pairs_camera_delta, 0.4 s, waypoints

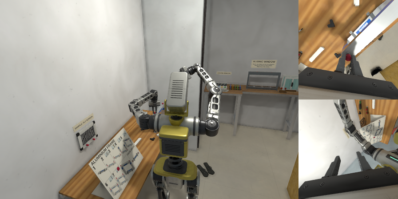R 215 -171 1475, -89 46 -5, 46 89 -7, 50. L 56 128 1808, 6 92 39, 99 -12 12, 17. Base. Camera 1061, -6 -92 -39

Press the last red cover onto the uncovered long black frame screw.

R: position x=+0 y=+0 z=+0 rotation rx=-0.1 ry=+0.0 rz=+0.1 | L: position x=+0 y=+9 z=+4 rotation rx=+0.0 ry=+0.5 rz=+0.2 grip=-17 | base forward=+0 left=+0 turn_left=+0.0
